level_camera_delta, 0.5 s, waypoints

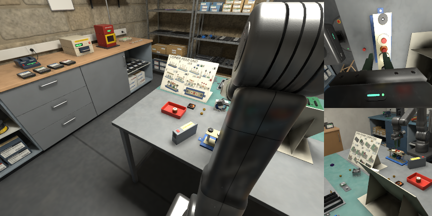R 320 485 436, 0 100 0, 53 0 85, 28. Base. Camera 625, 0 61 80, 100 0 0

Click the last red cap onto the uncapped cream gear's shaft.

R480558427 B500500500
